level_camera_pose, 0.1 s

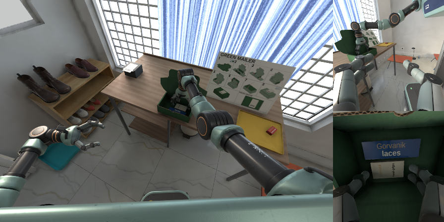R 99 621 532, 0 100 0, -90 0 43, 88, tips 0 -52 145, 12 53 146, -12 52 146. L -307 505 256, 100 4 5, 5 14 -99, 66, tips 0 42 146, 12 -41 146, -12 -41 147. Base. Head -2 52. Camera 1435, 0 79 61, 100 0 0
R525655383500600500410500543088t500500500i500500500m500500500 L423626314600504505505514401066t500500500i500500500m500500500 B500500500 E500500

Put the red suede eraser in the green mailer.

R525646383500600501410500543086i500499501m500499500 E500501
